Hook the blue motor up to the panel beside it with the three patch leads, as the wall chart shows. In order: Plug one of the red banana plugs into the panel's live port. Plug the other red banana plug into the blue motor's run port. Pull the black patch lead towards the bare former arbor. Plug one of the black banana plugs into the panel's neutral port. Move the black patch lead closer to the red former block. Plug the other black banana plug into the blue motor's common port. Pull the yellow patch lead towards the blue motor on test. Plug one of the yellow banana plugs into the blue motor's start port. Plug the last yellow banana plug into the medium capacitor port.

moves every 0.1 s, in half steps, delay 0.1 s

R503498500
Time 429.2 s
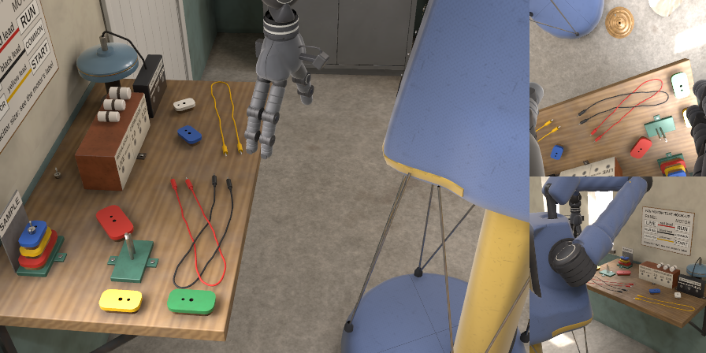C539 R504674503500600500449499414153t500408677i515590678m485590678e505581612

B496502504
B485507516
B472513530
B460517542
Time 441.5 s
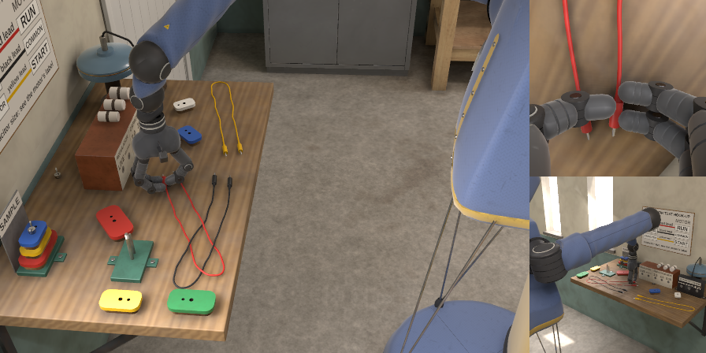C539 R429758559500600500405500470002t500487657i515510659m485512659e505625624

R501450499t500507496i500494497m500493497
R501464499
Rt500505497i500496498m500495498
R500496497
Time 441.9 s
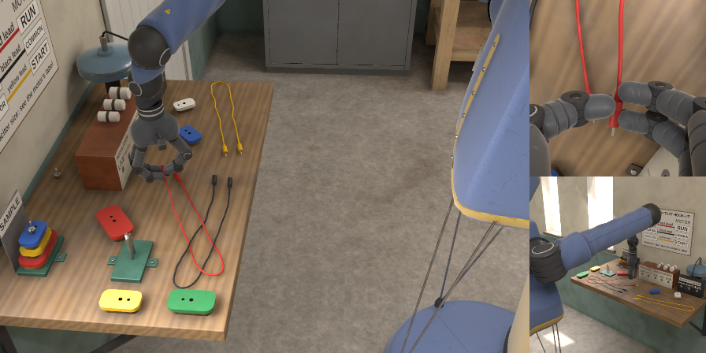C539 R430750559500600500405500470002t500486658i515509660m485512660e506620626

Rt500507497i500495498m500494498
Ri500494497m500494497
R500494500500494500500t500508496m500493497
R497486503500478500500i500493496
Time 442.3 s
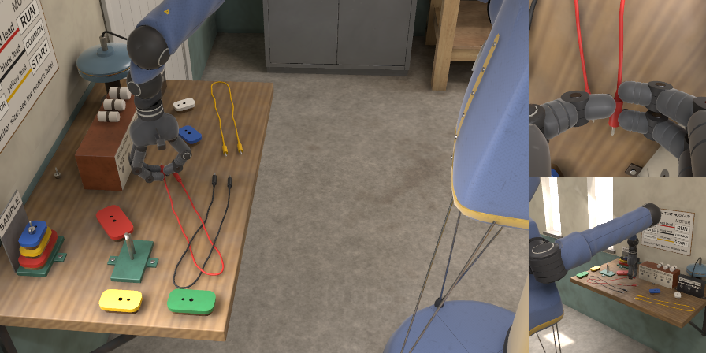C539 R429750559500600500405500470002t500486658i515510660m485512660e506620625

R494480505497456500500t500509495m500492496e502476487
R490482510497434500500e501470480
R485488511497420500500e499472473
R480494511499416499500t500510494i500491495m500491495e496478463
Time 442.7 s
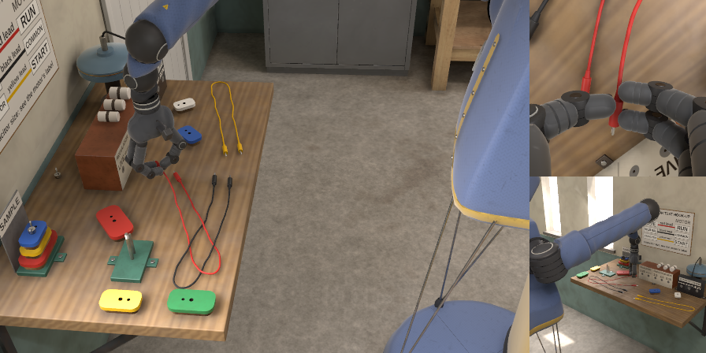C539 R427746561501600499424500435002t500486659i515510660m485511660e507614623

R477500511499416499500e493484454
R474504508499416499500e492488450
R474508505499424499500t500511493i500490495m500490495
R473508503499450499500e486522464
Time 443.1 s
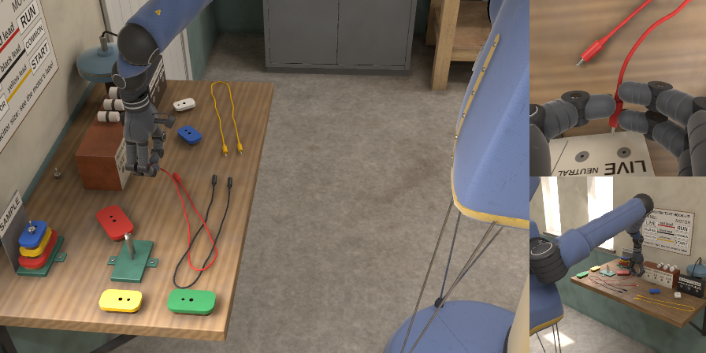C539 R422747563504600499478500402002t500486659i515510660m485511660e506609614

R477508502499474499500t500512492i500490494m500489494e487534480
R489504500e490526490
Rt500514492i500489494e495514494
hold
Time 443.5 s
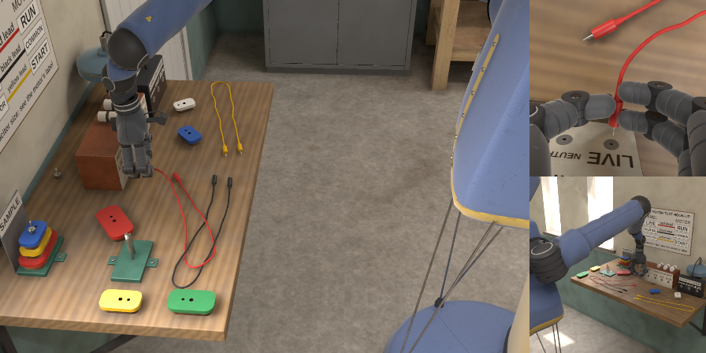C539 R418749564505600499496499400002t500486659i515509660m485511660e504612610

R503498497501500501500t500514491i500488493m500488494
R501498499
R499498499t500515490i500487492m500487493
R489500500500498497500e489528483
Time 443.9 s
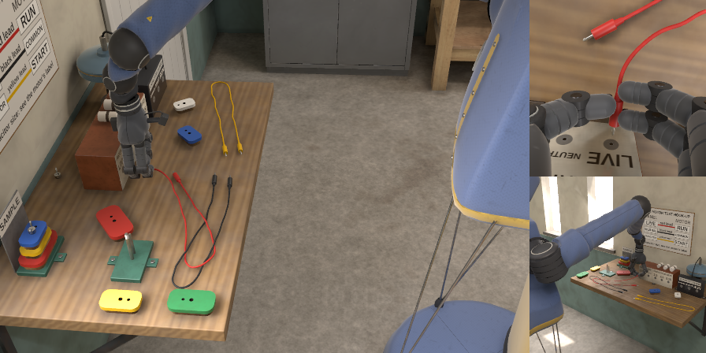C539 R418749564504600500496500400002t500487659i515509660m485511660e504612610

R483502499502496496500t500516489i500486492m500486492e487536474
R486502500e488534478
R489502500e491530487
R493502501500500500500e490530490
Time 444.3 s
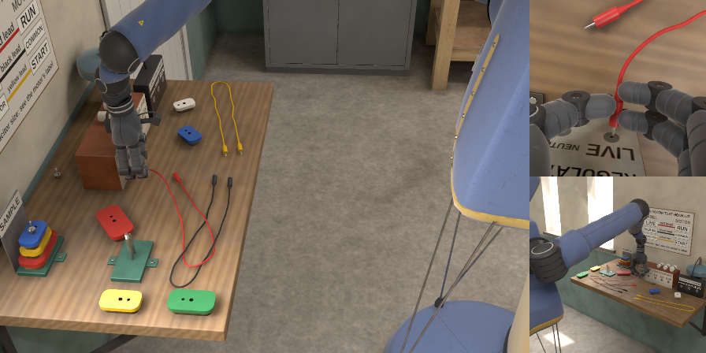C539 R414750564506600500498500400001t500487659i515509660m485511660e503616607

R496502498t500517489i500485491m500485492e492528491
R496502498e492528491
R496502498e493526493
R493498498e493528493
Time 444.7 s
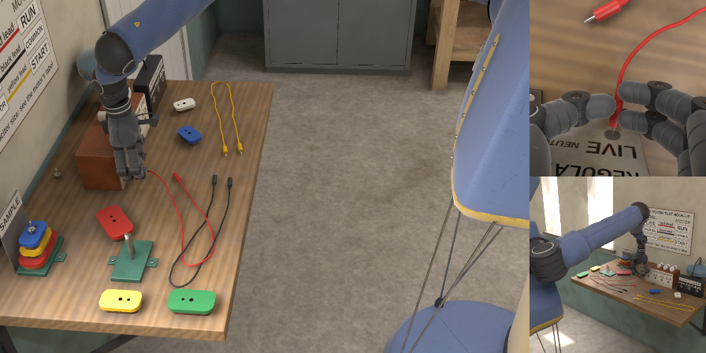C539 R413751564507600500498500400001t500487659i515509661m485511660e502620607

R492498500e493526490
hold
hold
hold
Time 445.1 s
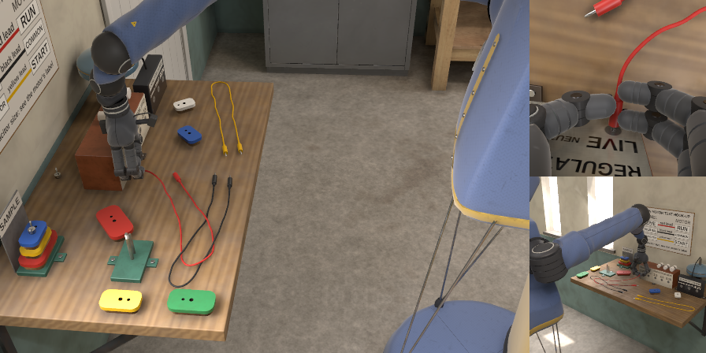C539 R412750564506600500498500400001t500487659i515509661m485511660e501623608

R497498500500500494500
R492494500499500490500
R487494498
R486498500e492528474
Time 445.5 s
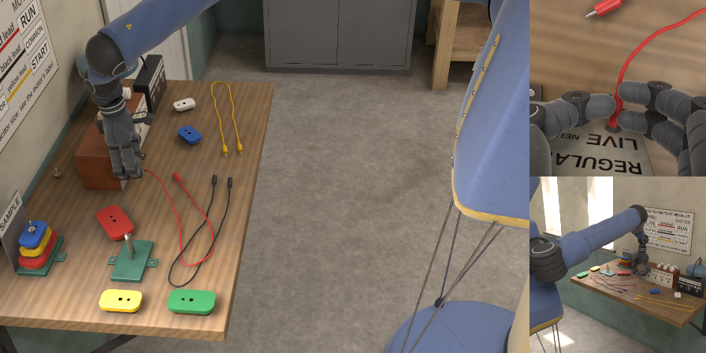C539 R411750564511599500498500400001t500487659i515509661m485511660e501624604

R484500501501500504500e493528487
R487500501501500507500e496524501
hold
hold
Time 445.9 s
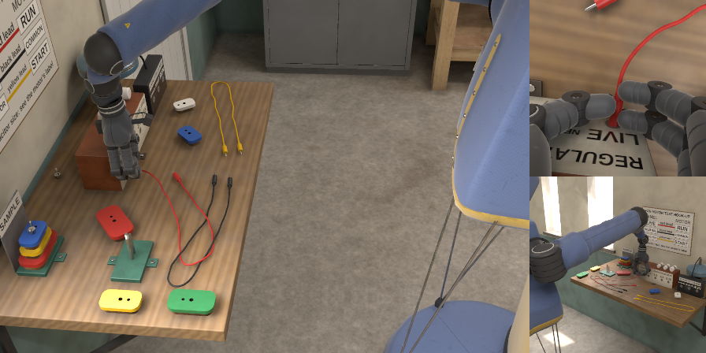C539 R410750564507600500498500400001t500487659i515509661m485511660e500627605

hold
R497498500
R504498499
R506498497
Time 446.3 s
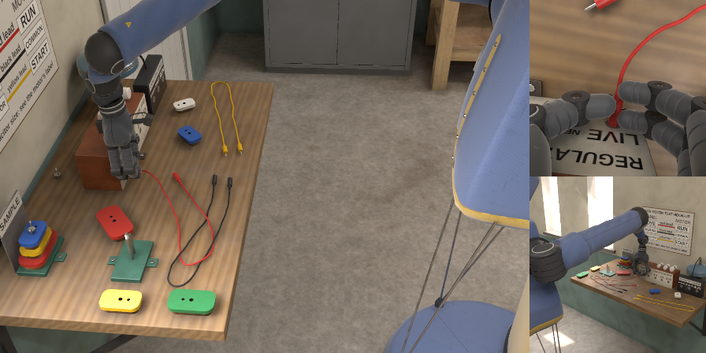C539 R410750564507600500498500400001t500487659i515509661m485511660e500627606

hold
hold
Rt500516490i500487492m500487493
Rt500507494i500496495m500495496
Rt500497499i500505498m500504499
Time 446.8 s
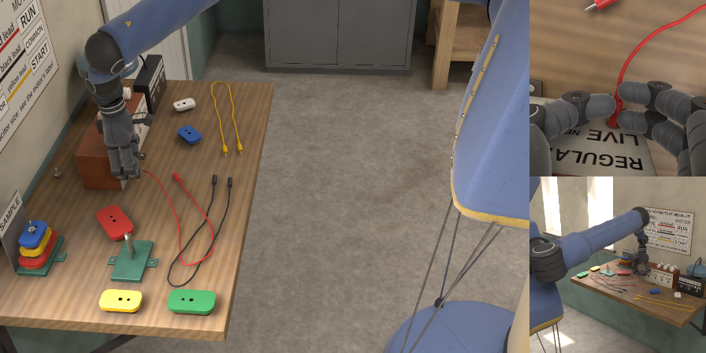C539 R410750564507600500498500400001t500487659i515509661m485511660e501626607

Rt500494500i500509499m500507500
Rt500493500i500509500m500508500
Ri500506501
Rt500498500m500502500
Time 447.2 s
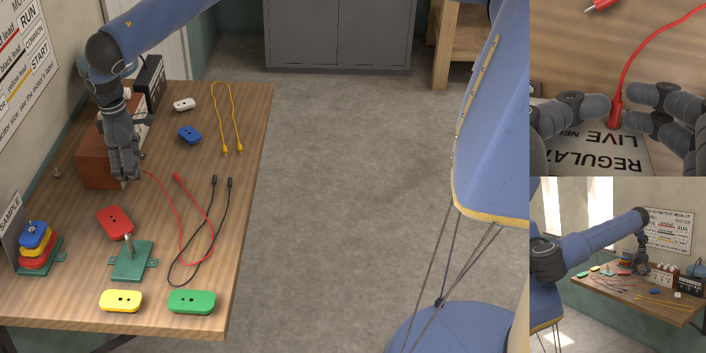C539 R410750564507600500498500400015t500481658i515517660m485518660e501626607

hold
R507488499500506500500t500501500i500499500
R516470499500520503500
R530458500501542504500
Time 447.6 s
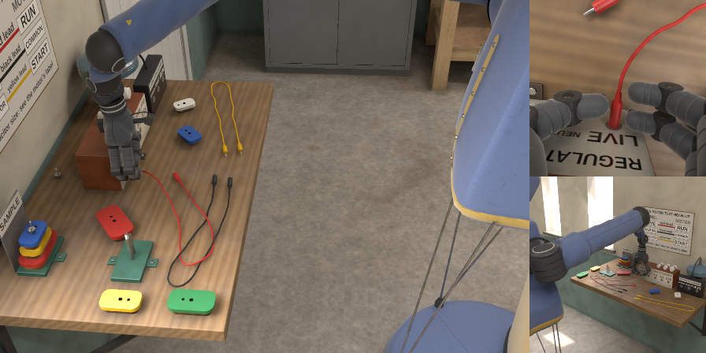C539 R411749564507600500494500400016t500480658i515518660m485519660e501626608

R544458503503564503500
R554468502501576501500e519504576
R559482502501580501500e519510573
R564490501503580503500e519518570
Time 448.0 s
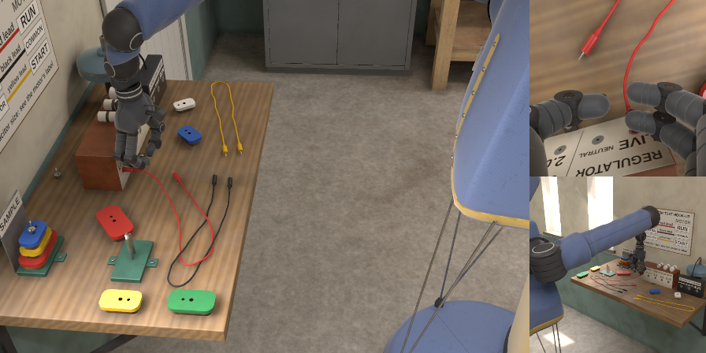C539 R421741565503600498447500415016t500480658i515518660m485519660e505623624

R566496501504578502500e519524564
R562500502503566500500e517518550
R551506499503538500500e511496523
R534506498503514500500e506478503
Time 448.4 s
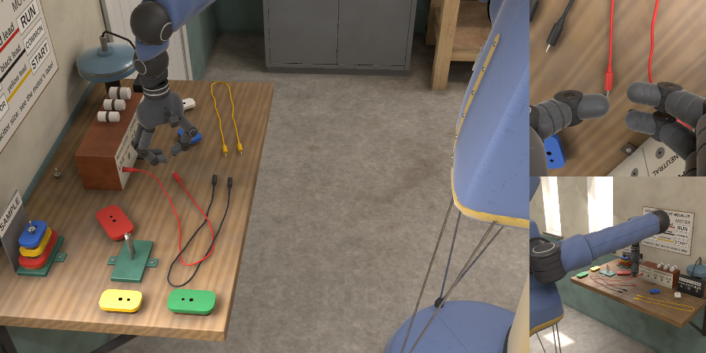C539 R434741566500600499411499454016t500480658i515518660m485519660e510625639

R517502498
hold
hold
hold
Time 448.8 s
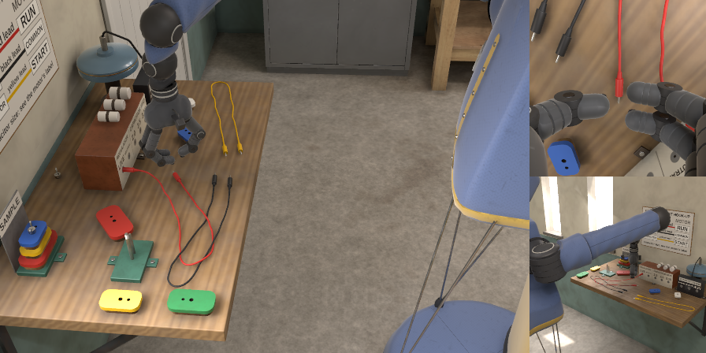C539 R437742566499600500410500456016t500480658i515518660m485519660e511622640

hold
R502522496500498500500t500497500i500503500m500502500
R503548494
R502560496500498500500i500503500m500502500
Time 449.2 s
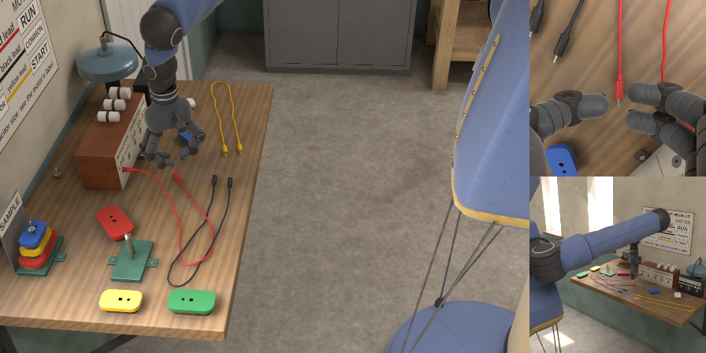C539 R438746566500600500411500455018t500479658i515519660m485519660e511623640

R500556497500498500500
R502546496e492530491
R502534496
R501522499
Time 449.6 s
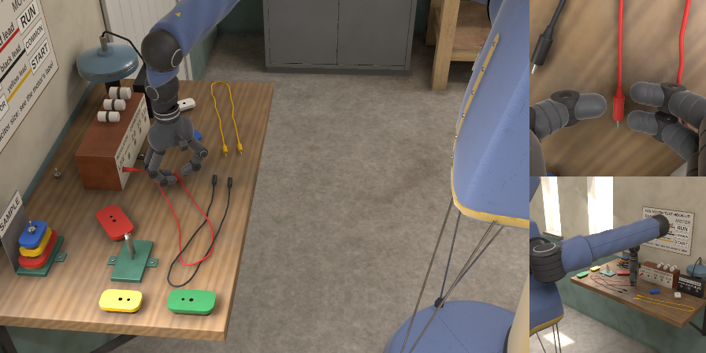C539 R437758565500600500411500455021t500478658i515521660m485521660e509631638

R503516500
R501508499
hold
Rm500501501
hold
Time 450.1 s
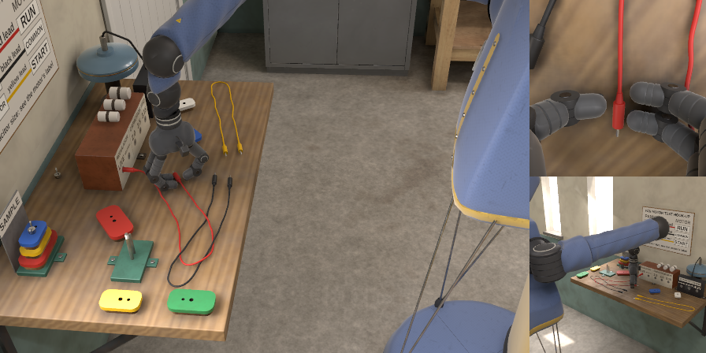C539 R437761565500600500411500455021t500478658i515520660m485520659e508634638

Rt500505501i500497501m500497501
Ri500496501m500496501
Rt500505500i500495500
Rt500504500i500495500m500495500
Rt500503500i500495500m500495500
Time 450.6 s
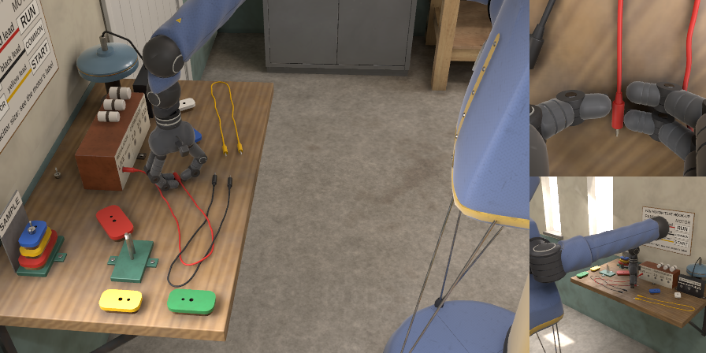C539 R437761565500600500411500455012t500483659i515517660m485517660e508634638

Rt500503500i500495500m500495500
Rt500503500i500495500m500501500
Rt500499500i500495500
Ri500499500m500499500
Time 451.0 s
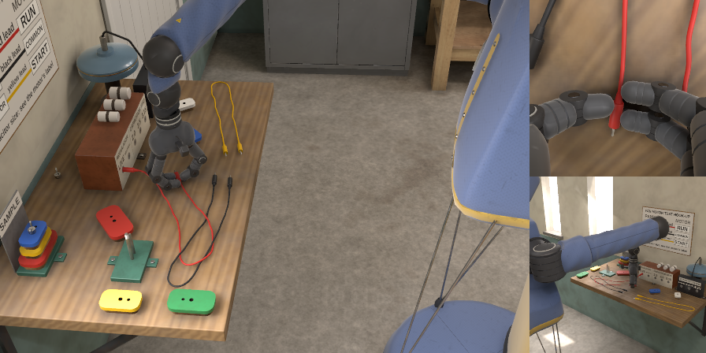C539 R437761565500600500411500455006t500485659i515512660m485514660e508634638

Rt500506496i500495497m500493497
Rt500513493i500491495m500488495
Rt500517490i500488493m500486493
Ri500488493
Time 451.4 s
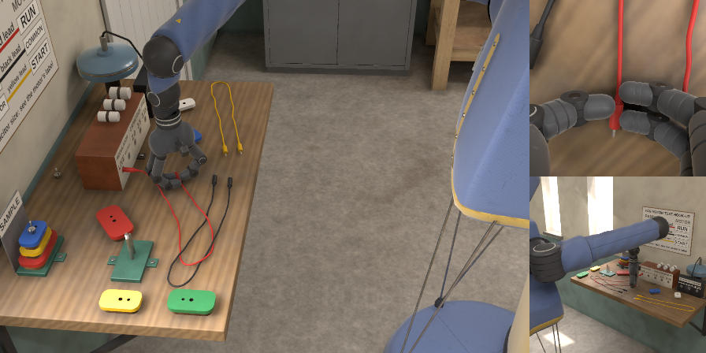C539 R437761565500600500411500455003t500486657i515510659m485513659e508634638

Rt500513493i500489494m500488495
Rt500510494i500491495m500490495
R501492499t500508496i500493497m500492497
R501484499t500506497i500494497m500494497
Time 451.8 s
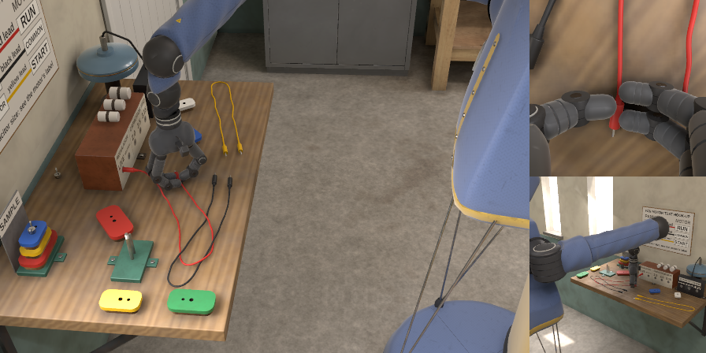C539 R437761565500600500411500455002t500487657i515510659m485512659e508634638

R503472497t500504498i500496498m500495498
R503462497t500505498i500495498
R501452499t500506497m500494498
R501450499t500504498i500496498m500495498e503472497
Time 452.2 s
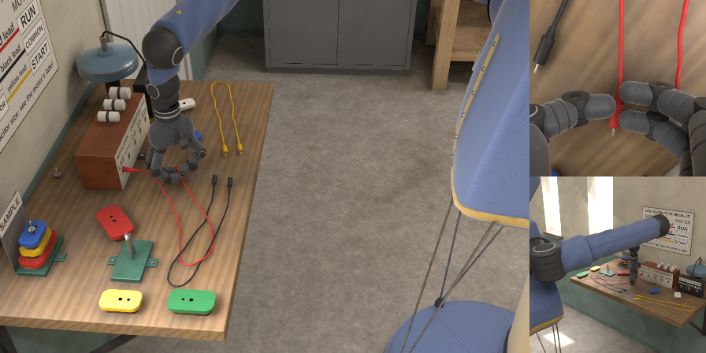C539 R438755565500600500411500454003t500487658i515510660m485512660e509631639

R500468497t500503499i500497499m500497499
hold
hold
hold
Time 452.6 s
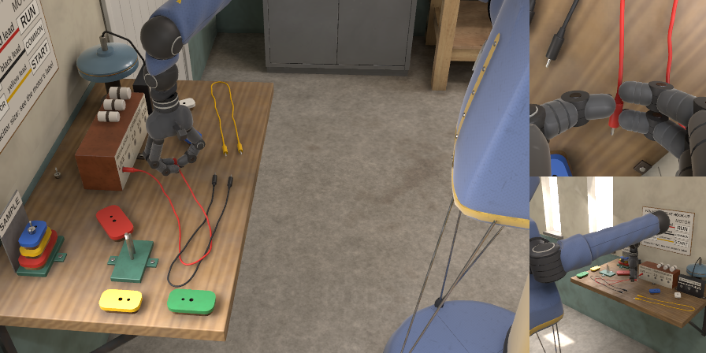C539 R437749565500600500411500455003t500486659i515510660m485512660e510626639

R502480517
R503464541500496500500t500504497i500496498m500496498
R505460567500486500500
R506464585500474500500t500505497m500495498e530468546
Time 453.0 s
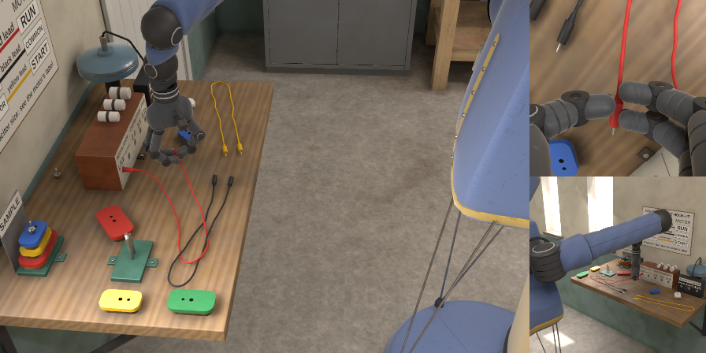C539 R438745572500600500412500452003t500486659i515510660m485512660e512624642

R502472593500468500500t500506497i500495498e534470551
R502480596500466500500i500495497m500494497e532478549
R502488596500466500500t500507496e530482543
R504494598500466500500i500494497m500493497
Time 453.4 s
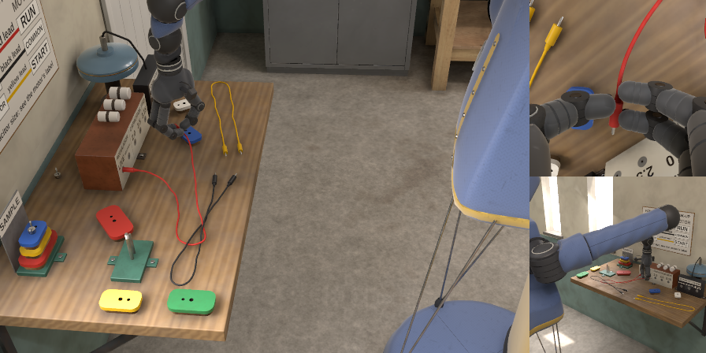C539 R438740590500600500424499435002t500486659i515510660m485512660e519617654

R504498598500466500500t500508496
R504498598500466500500t500508495i500494496
R504498598501466499500e527488532
R502496596503466500500t500510495i500493496m500492496e526486528
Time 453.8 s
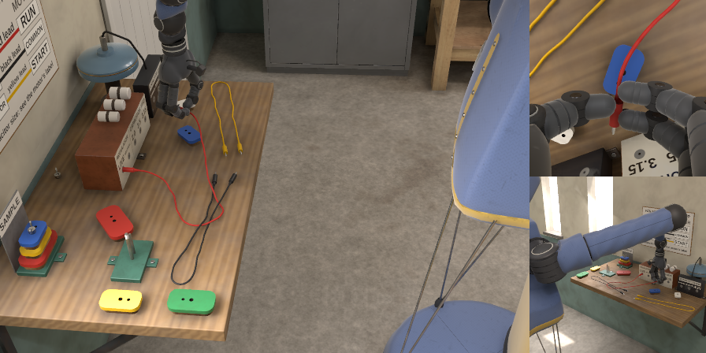C539 R438740615500600499447499415002t500486659i515509660m485512660e527614665

R502496596501464501500e527488529
R504498598500464500500t500510494i500492496m500491496e527498532
R504498598500466500500t500511493i500491495m500490495e526522539
R504504598501466501500e521530538
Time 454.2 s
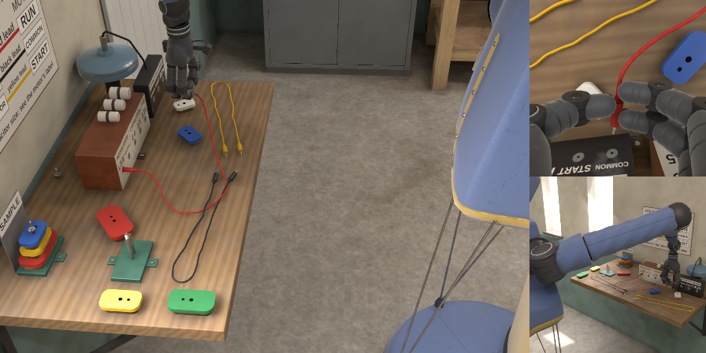C539 R438740637500600499472500404002t500487659i515509660m485512661e534611672

R502514596501466501500
R498518592501470501500t500512492i500490494m500489494e512532524
R487526586503480500500e500546514
R475532576501490499500t500513492i500489494m500488494e482548495
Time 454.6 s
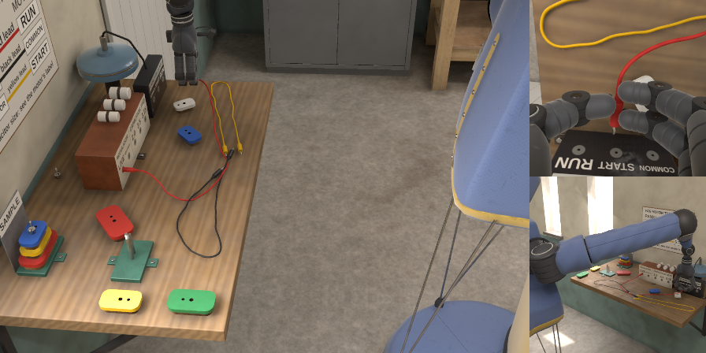C539 R438744659500600500495500400002t500487659i515509660m485512661e539616680

R467528547e474536481
R468518519501500501500t500514491m500487493e471524475
R481504504t500515490i500488493
hold
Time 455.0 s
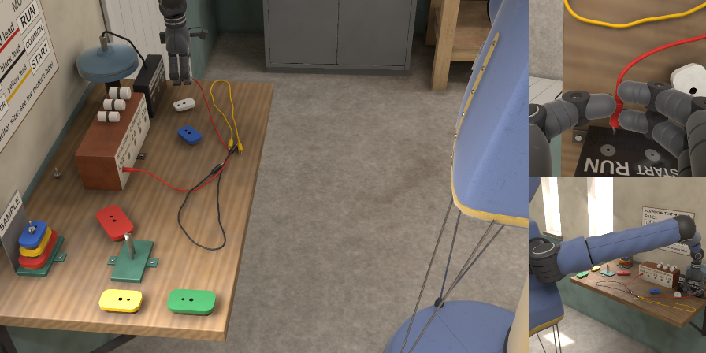C539 R431750668501600499498499400002t500487659i515509660m485512661e535623678

Rt500516489m500486492
hold
Rt500517489i500487492m500485492
R500498497
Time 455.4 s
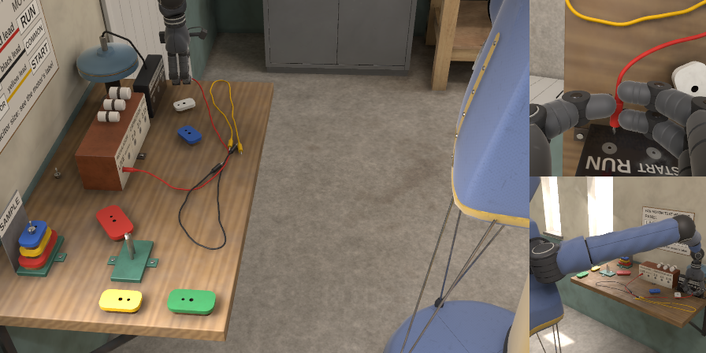C539 R431749669500600500498500400001t500487659i515509660m485512661e535623677

R487498498500504503500
R476498501501508504500t500518488i500485491m500484491
R477498502501506504500
R483498499
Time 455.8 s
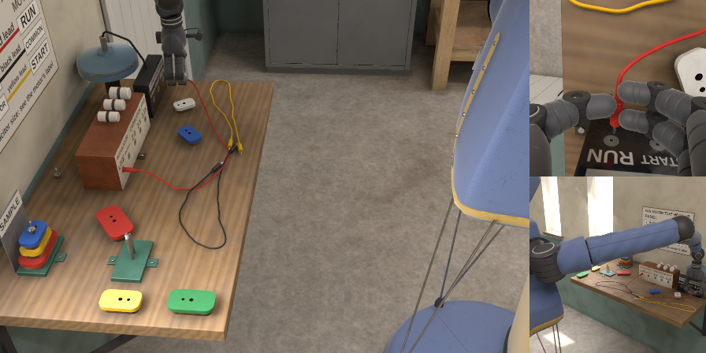C539 R427750669498600500494500400001t500487659i515509661m485512661e533624676

R492500500
R494502500
R496502498
R494500497e486526491
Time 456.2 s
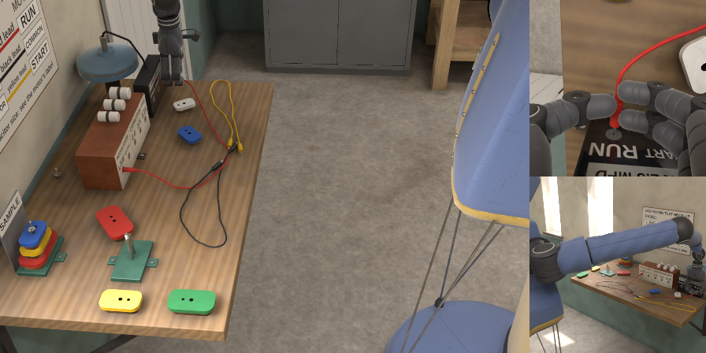C539 R425750669498600500494500400001t500487659i515509661m485512661e532626675

R490500498e486532491
R492500500e489524491
Re488518490
hold
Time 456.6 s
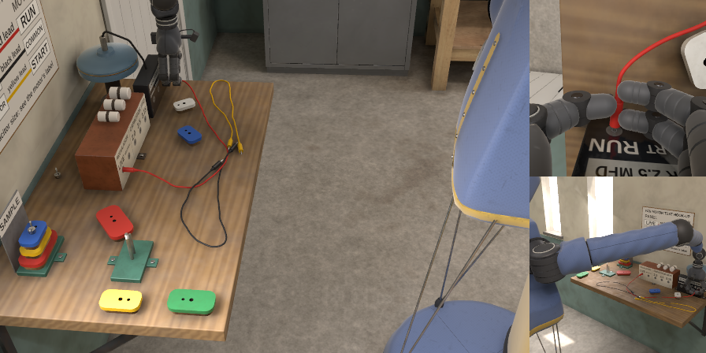C539 R424750669497600500494500400000t500487659i515509661m485512661e531629675

hold
hold
R494496497499500496500
R490494498499500493500
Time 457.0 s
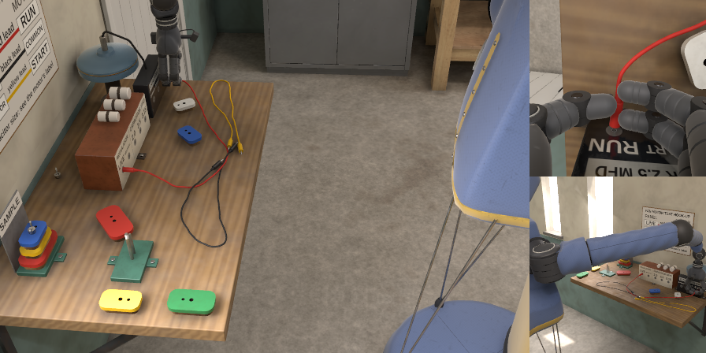C539 R424750669498600500494500400000t500487659i515509661m485512661e531629675

R486494497500500494500
R485496498
R483496499
R486496500
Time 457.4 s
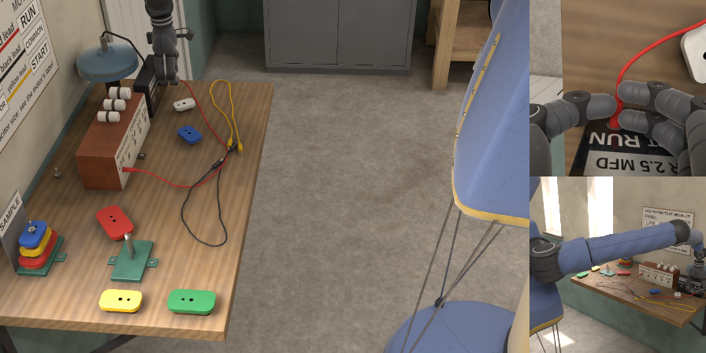C539 R422750670501600500494500400000t500487659i515509661m485512661e527630670

hold
hold
hold
hold
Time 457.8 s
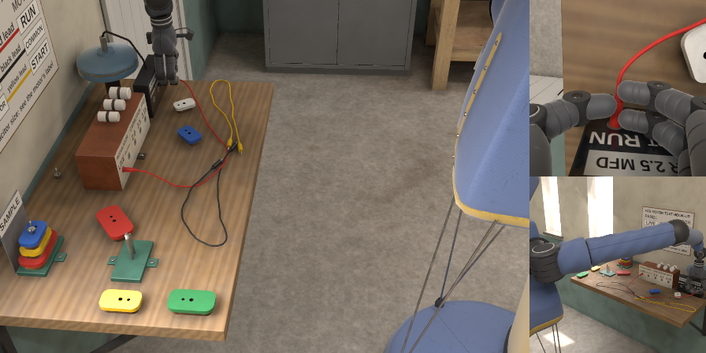C539 R422750670501600500494500400001t500487659i515509661m485512661e526631669

hold
R494496497
R504496496
R504496496
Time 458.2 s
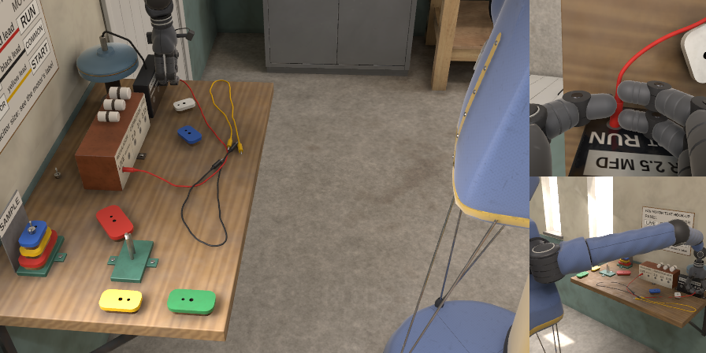C539 R422750670501600500494500400001t500487659i515509661m485512661e527631670

hold
R503496494
hold
Rm500484491
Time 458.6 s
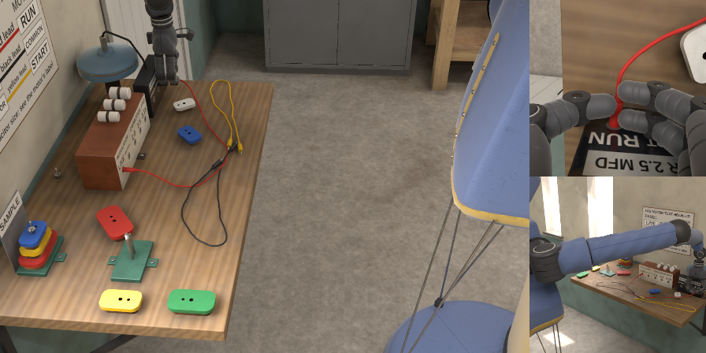C539 R422750669501600500494500400001t500487659i515509661m485511661e528630671

Rt500512491i500491493m500489493
Rt500502497i500501497m500499497
Rt500494500i500508499m500506499
Rt500493500i500509500m500507500
Rt500493500i500509500m500507500
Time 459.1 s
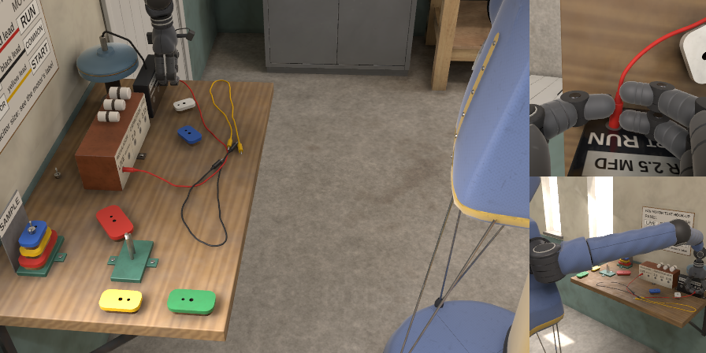C539 R422750669501600500494500400007t500484659i515513659m485514659e528630671

Ri500504500m500503500
Rt500499500i500501500
R502492496t500501500
R510472488
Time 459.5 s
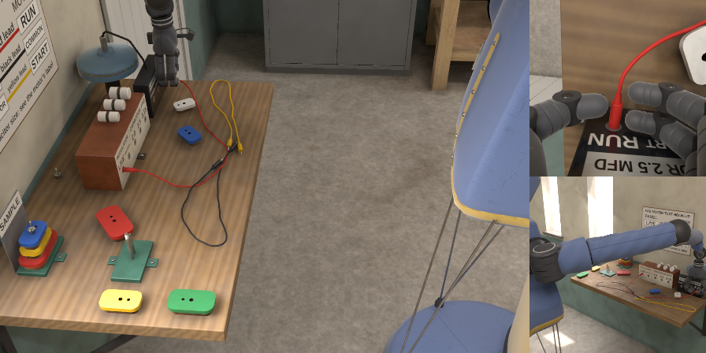C539 R423750669501600500494500400017t500479659i515518660m485519660e528630671

R518454475500504500500
R522454441500520500500
R521466412501534499500e500492497
R518482396500542497500e492500488
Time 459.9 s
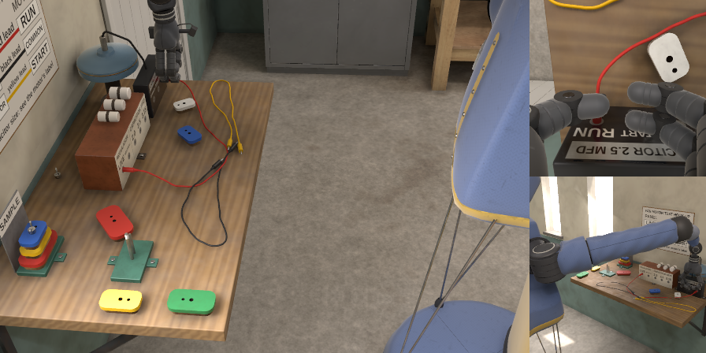C539 R426742660500600500484500401016t500480659i515518660m485519660e531625674

R514490392499546499500e485508484
R515494393500546500500e482496478
R518496393500546500500e482492475
R516496392499546499500e478500471
